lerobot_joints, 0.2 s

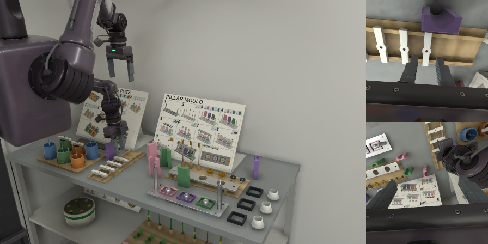R joints 148 -13 -135 84 -29 61 -161, 471 86 421, 0 0 -100, 0 100 0, 110. L joints 66 40 -90 89 -68 -14 56, 476 156 72, 2 -12 -99, 98 20 0, 31. Torso joints 872. Base. Camera -325 -970 729, 69 63 -37, 67 -75 -3
{"right_j1.pos": 148.3, "right_j2.pos": -13.3, "right_j3.pos": -134.9, "right_j4.pos": 84.2, "right_j5.pos": -29.2, "right_j6.pos": 61.0, "right_j7.pos": -161.1, "right_grip.pos": 100, "left_j1.pos": 66.3, "left_j2.pos": 39.9, "left_j3.pos": -90.3, "left_j4.pos": 89.0, "left_j5.pos": -67.5, "left_j6.pos": -14.2, "left_j7.pos": 56.4, "left_grip.pos": 28, "t1.pos": 872.3, "forward.pos": 0.0, "left.pos": 0.0, "turn_left.pos": 0.0}

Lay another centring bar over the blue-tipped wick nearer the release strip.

{"right_j1.pos": 148.3, "right_j2.pos": -13.2, "right_j3.pos": -134.9, "right_j4.pos": 84.3, "right_j5.pos": -29.2, "right_j6.pos": 60.9, "right_j7.pos": -161.1, "right_grip.pos": 100, "left_j1.pos": 66.2, "left_j2.pos": 39.8, "left_j3.pos": -90.3, "left_j4.pos": 88.9, "left_j5.pos": -67.4, "left_j6.pos": -14.2, "left_j7.pos": 56.3, "left_grip.pos": 28, "t1.pos": 872.3, "forward.pos": 0.1, "left.pos": -0.1, "turn_left.pos": 0.0}
